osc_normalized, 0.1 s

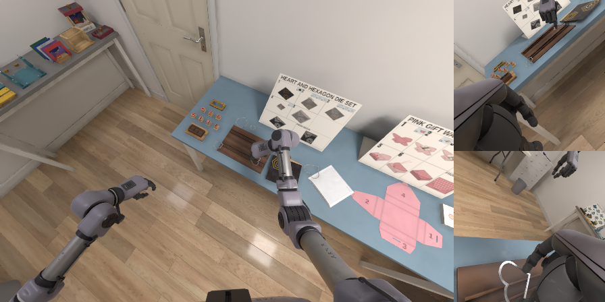R 520 -175 61, 16 6 -99, -16 99 3, 21, tips 14 22 125, 23 71 126, 5 44 67, -12 42 59, -27 39 53. L 350 339 137, 0 0 -100, -76 64 0, 9, tips 15 -29 124, 22 -63 126, 5 -43 74, -11 -40 66, -27 -37 59. Base. Head -3 66. Camera 220 -3 831, 41 -2 -91, -5 -100 0

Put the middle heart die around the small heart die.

[0.000, 0.000, 0.000, 0.000, 0.000, -0.042, 0.88, 0.000, 0.000, 0.000, 0.000, 0.000, 0.000, 0.000, 0.000, 0.000, 0.000, 0.000, 0.000, 0.000, 0.000, 0.000, 0.000, 0.000, 0.000, 0.000, 0.000, 0.000, 0.80, 0.000, 0.000, 0.000, 0.000, 0.000, 0.000, 0.000, 0.000, 0.000, 0.000, 0.000, 0.000, 0.000, 0.000, 0.000, 0.000, 0.000, 0.000, 0.000, 0.000]
